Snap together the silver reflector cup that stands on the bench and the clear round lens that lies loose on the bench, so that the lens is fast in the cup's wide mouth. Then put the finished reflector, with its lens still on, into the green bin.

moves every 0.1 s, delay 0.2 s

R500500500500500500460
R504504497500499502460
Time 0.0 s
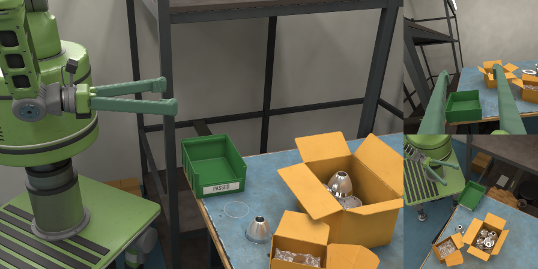C529 R482606493597507523523496403140e408507450

R511511492499498504460
R518520487498498508500
R525526483498498511500
R529530482497498514460
R531534482496499516460
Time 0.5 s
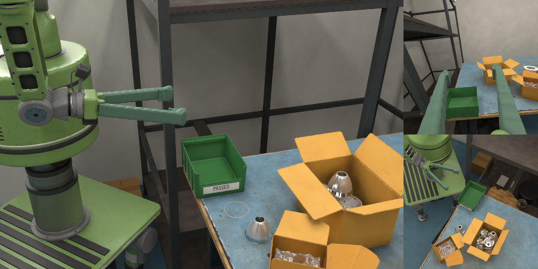C529 R491616486594520527528497404124e415504454

R531537482496501517460
R529539483496502517460
R527540485496502516460
R525542487496502516460
R524543489496502515460
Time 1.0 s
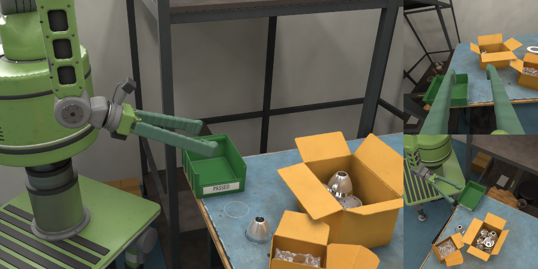C529 R506635478585545526529500404100e431501464

R525543492496502513460
R526540495496502512460
R527536498496501511460
R524528501496501509460
R519521502497501506462
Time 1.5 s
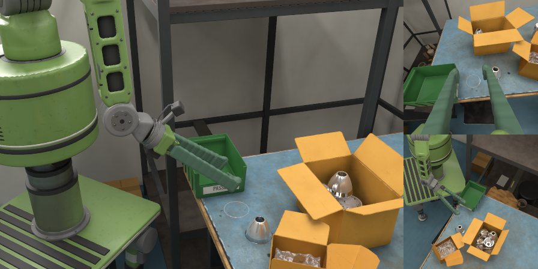C529 R520657474572566521528501404068e447508471

R512512502498501504500
hold
R501500500
hold
R500500500
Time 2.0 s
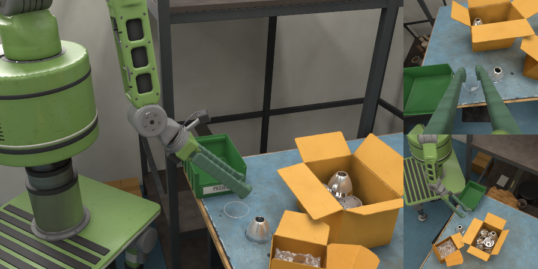C529 R526663475568571519527500404030e452511475

R505504502
R513511506
R520519509
R522524510
R518524508
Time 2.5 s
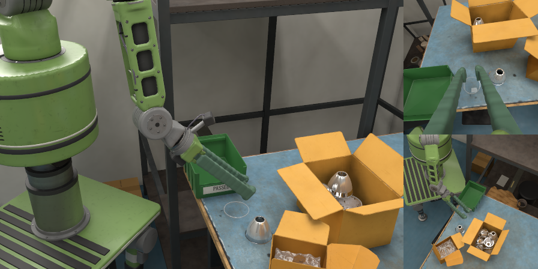C529 R531668477568571519527500404030e456516477

R511523505
R503518501500501499500
R496513499
R491508497
R488503496
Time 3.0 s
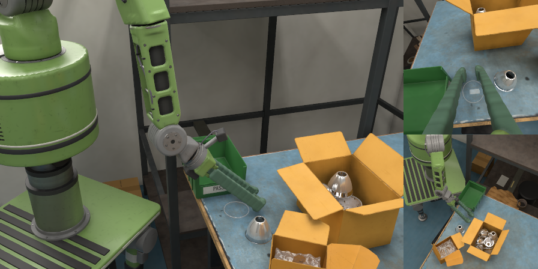C529 R535680479568571519526500404030e461527478

R483501495
R478501495
R475501494
R474501494
R475502493
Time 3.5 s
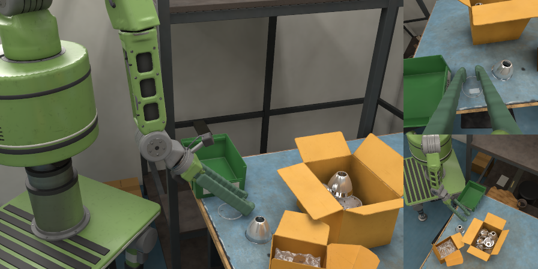C529 R525679476569570518526500403030e457526473

R477502494
R480502496
R484503497
R490503498
hold
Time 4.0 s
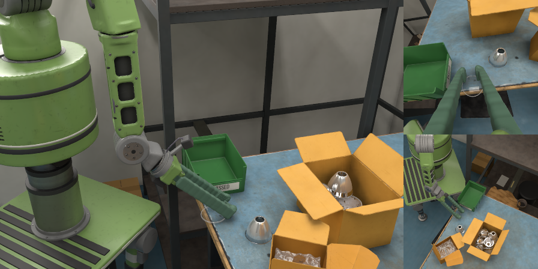C529 R515679474569570518526500403030e450526467

hold
R498502501
R498496500503503501500
R498490500507505500500
R498487499510508498500
R496487498512510497500
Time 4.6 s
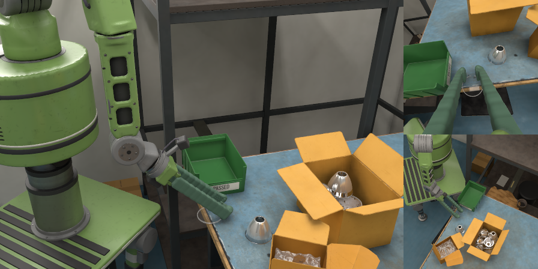C529 R514678473569570519523503403030e449524466

R494488498514510497500
R492491497515510497500
R490493497515511497500
R489495497515511497500
R489496497516510497500
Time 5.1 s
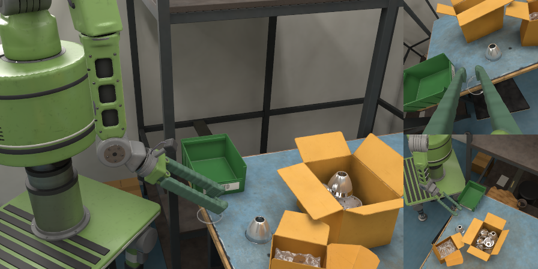C529 R510671472577560521503529404030e442525460

R489497497516509496500
R488498497516508497500
R487499497516508497500
R488499496516508497500
R488500496517508497500
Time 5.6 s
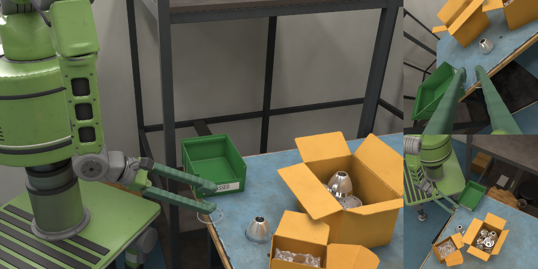C529 R503670470584549523490557418030e433533452

R488501496517508497500
R488502497517507498500
R489504498517506498500
R490505497517506497500
R490505497517506497500
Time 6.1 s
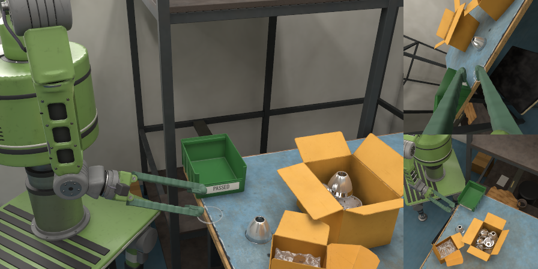C529 R497671468590536525483581443030e423544446

R491506498517505497500
R493508498518505497500
R493510498518505498500
R494510499517504498500
R496510498515503498500
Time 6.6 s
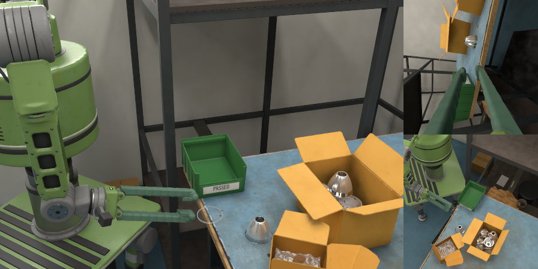C529 R493674467594524526484595472030e415560443

R497509499512502498500
R498507500509502499500
R499504500505501499500
hold
hold
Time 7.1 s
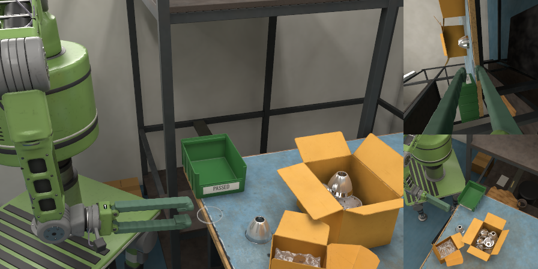C529 R491679467595514527486599496030e412571444

hold
R502504500501501498500
R503508501502500494500
R507510502502500492500
R511509503502501492490
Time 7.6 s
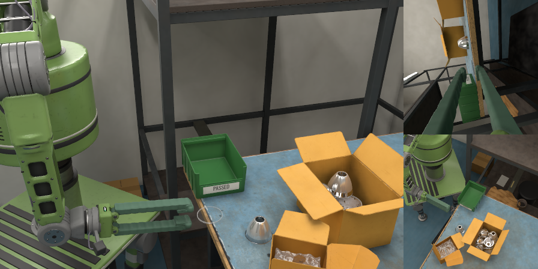C529 R491680467596511527489599497030e412576445

R514506504501501495500
R514503504501501497500
R511501503
R508501503
R505500501
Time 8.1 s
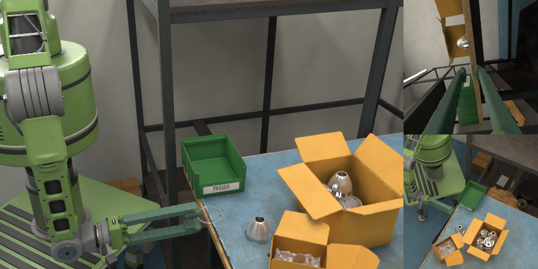C529 R498683469596500527500600500030e417587451

hold
R500500500
R500500500500500500480
R500500500
hold
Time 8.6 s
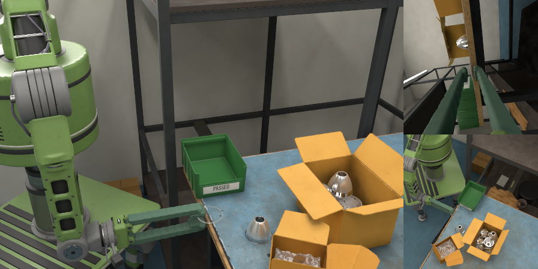C529 R499683469596500526500600500018e418587451

hold
hold
hold
hold
hold
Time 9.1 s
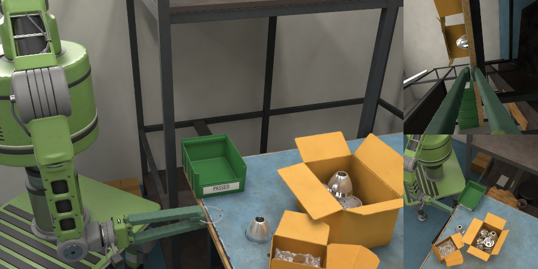C529 R499683469596500526500600500002e418587451

hold
hold
R502488501
R506475502
R512473503
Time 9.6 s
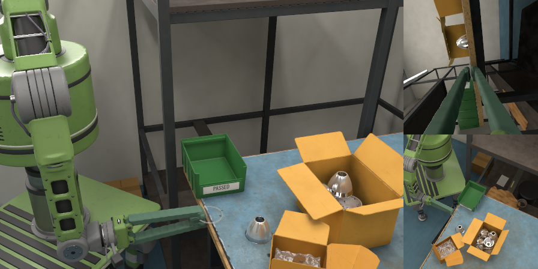C529 R500681469597500526500600500001e419585451

R517478505
R512487503500499499500
hold
hold
hold
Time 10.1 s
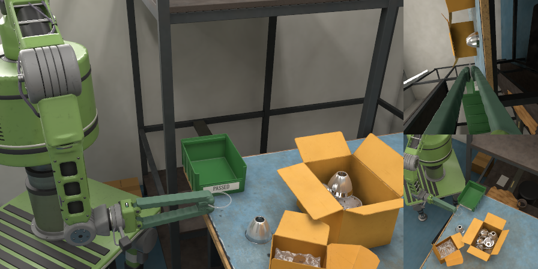C529 R505672471596500527500600500001e425575450

R500500500484500496500
R500500500467500491500
R500500500457500488500
R500500500452500486500
R500500500450500486500
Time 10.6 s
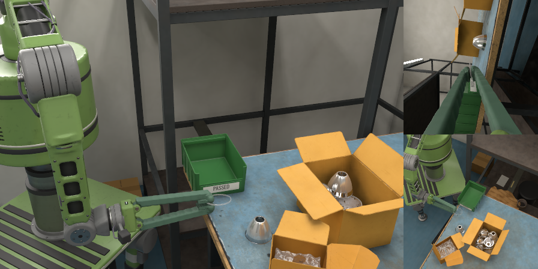C529 R505672471596500527511591459001e425575450

R500500500449500486500
R500500500449500485500
R500500500449500485500
R500500500449500486500
R500500500449500486500
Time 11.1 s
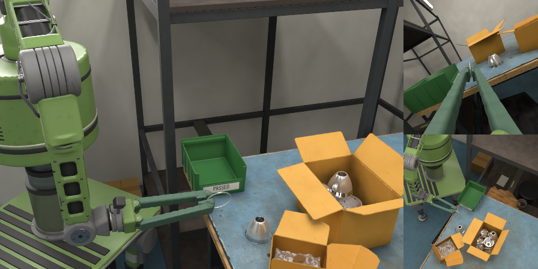C529 R505672470596500526526513404001e425576450

R500500500449500486500
R500500500449500486500
R500500500449499486500
R500500500449499486500
R500500500449500485500
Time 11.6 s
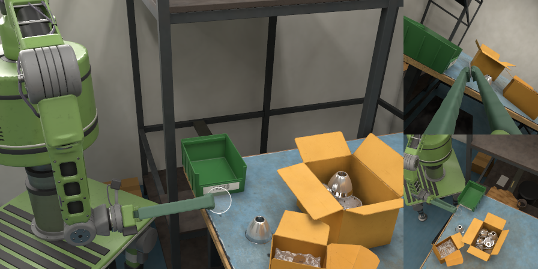C529 R505672471596500527515417447001e425575450

R499501500452500486500
R491506498470500492500
R483511495
R485516495
R493519498500500500500
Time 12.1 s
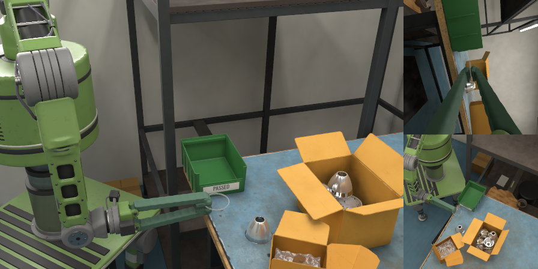C529 R501674469596500527500400500001e421578449

R498516500
R499512500
R500509500
R501507500500500500514
hold
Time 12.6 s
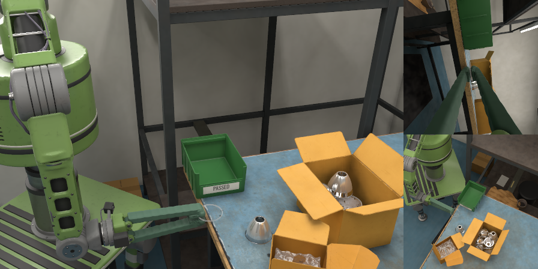C529 R499682469596500527500400500001e418586451

hold
hold
hold
hold
hold
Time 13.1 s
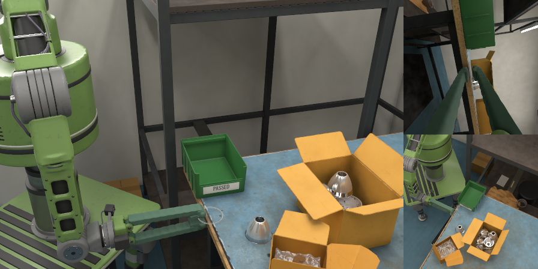C529 R499683469596499527500400500020e418587451

hold
R488500497501500501500
R478498494502500503500
R478494493506501507500
R484490495511500510500
R491488498513500511500
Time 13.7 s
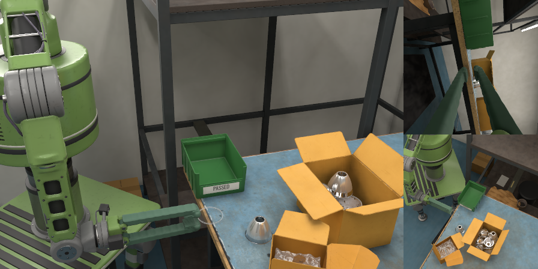C529 R493683467596502526503400497020e412583447

R496487499513501512500
R500487500513501513500
R502487501514502512500
R503488501514503512500
R504490501513503512500
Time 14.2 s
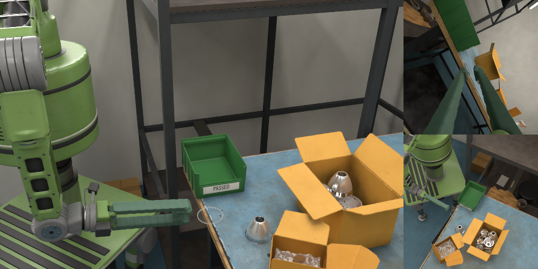C529 R490676466595518526525407472020e413563443

R506491501513503512500
R507492501513504512500
R507493502513505512500
R507494502512505512500
R508495502512506512500
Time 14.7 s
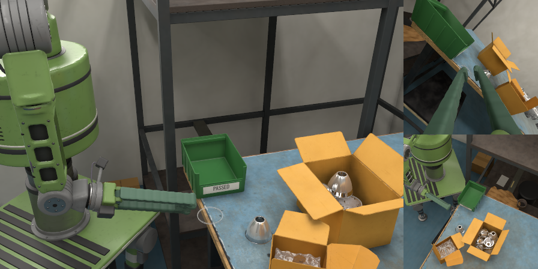C529 R493670467591533525541425448020e419545444

R509496503512506511500
R509497503512507511500
R509498502512507512500
R510500503511508512500
R511502502511509512500
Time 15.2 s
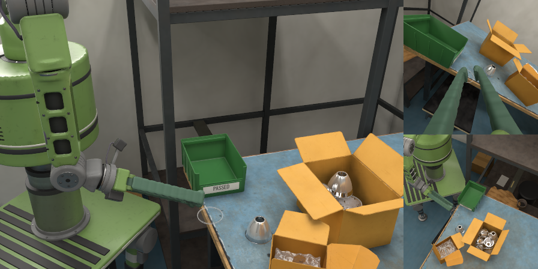C529 R498668469584549523548453426020e428531450

R511503503511509512500
R511503503511509511500
R511505503510510511500
R512506503510510511500
R512507504510510511500
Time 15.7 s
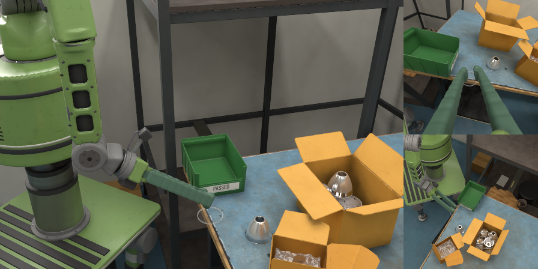C529 R503670470577561521542478412020e438522458

R511508503509510510500
R510511502506508507500
R508514502504505505500
R506515502
R505513502
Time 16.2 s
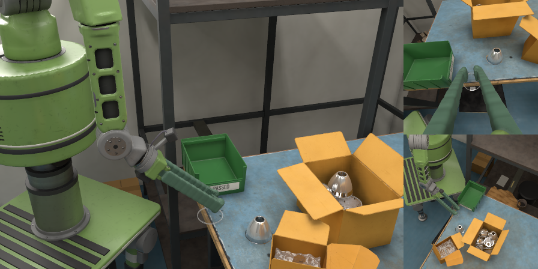C529 R510676472568570519527500404020e446521464

R506508502
R509503502
R515502504
R520502506
R524502507
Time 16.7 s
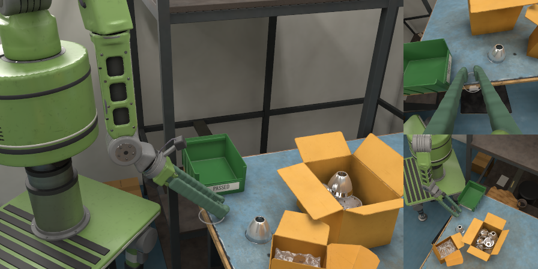C529 R514679473568571519527500404020e450525467

R524502507
R520502507
R516502505
R509502503
hold
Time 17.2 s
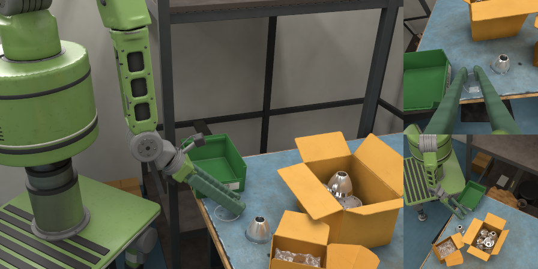C529 R526679476568571519527500404020e456525473

hold
hold
R499494499500500500540
R498485497500500501540
R498477491499500502540
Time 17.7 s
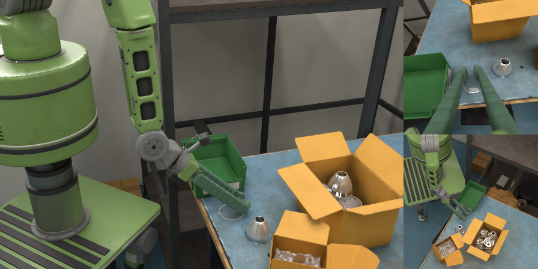C529 R526678476568571519527500404020e456525473

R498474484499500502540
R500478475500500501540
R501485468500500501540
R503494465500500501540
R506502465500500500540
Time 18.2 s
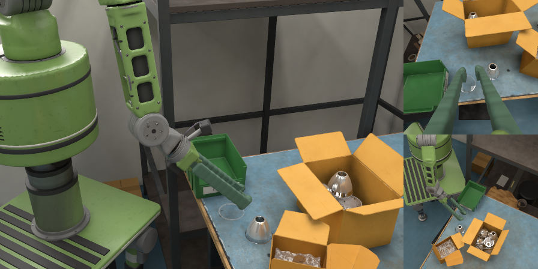C529 R526666464566573518527500404041e450514472

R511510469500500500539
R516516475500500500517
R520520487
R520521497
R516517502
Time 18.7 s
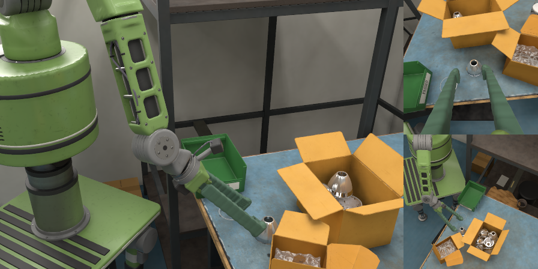C529 R534674451565573519527501404085e450525466

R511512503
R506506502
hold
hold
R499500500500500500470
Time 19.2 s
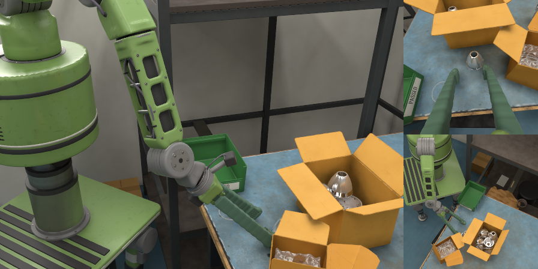C529 R538678452566573519527500404072e453532468

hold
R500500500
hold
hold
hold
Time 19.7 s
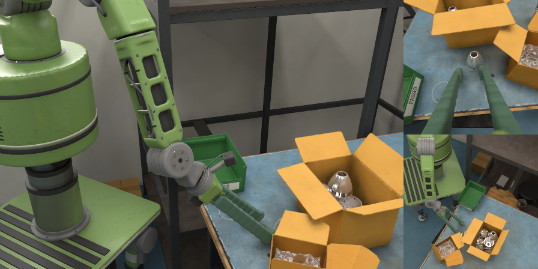C529 R538678452566573519527500404042e453532468

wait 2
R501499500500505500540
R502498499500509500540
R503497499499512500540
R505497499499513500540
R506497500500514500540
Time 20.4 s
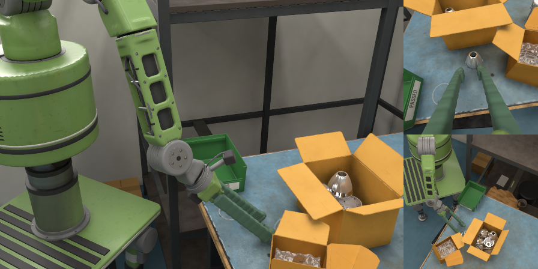C529 R538678452568573510515500401042e455529470

R507498499500513500538
R509499498500511500500
R512500499500508500500
R515501500500505500500
R518502500500503500495
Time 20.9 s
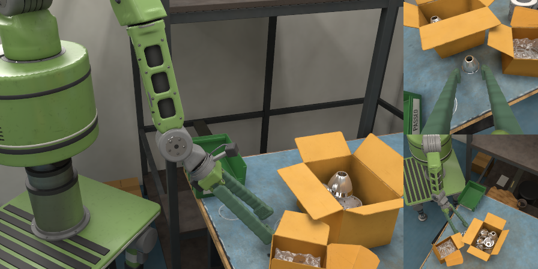C529 R542677451568573497495500400077e460526477

R518502499
R517503499499500500487
R514503500
R510502500500500500500
R506500499
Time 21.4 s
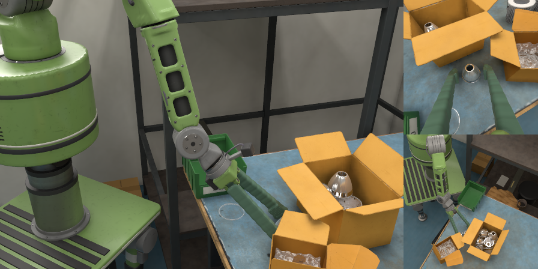C529 R552678451568573494491500400072e464530480

hold
hold
R499500500500500500470
hold
R500500500
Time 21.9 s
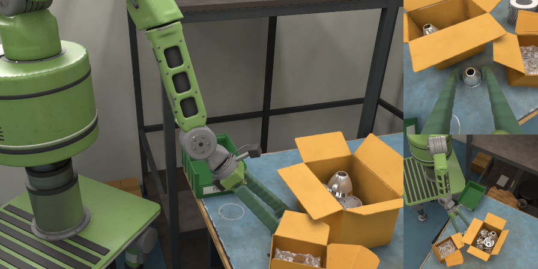C529 R554678451568573494491500400072e464531480

hold
hold
hold
hold
hold
